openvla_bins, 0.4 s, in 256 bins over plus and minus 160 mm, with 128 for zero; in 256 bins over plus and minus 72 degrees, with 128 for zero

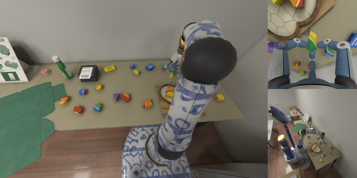R 261 -111 648, 1 59 81, -40 -74 54, 25, tips 0 -23 133, 18 12 132, -15 8 132. Base. Camera 535, 0 -59 -81

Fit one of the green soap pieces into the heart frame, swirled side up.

112 179 90 128 170 187 19 128 129 127 128 127 128 128 129 128 128 128 128
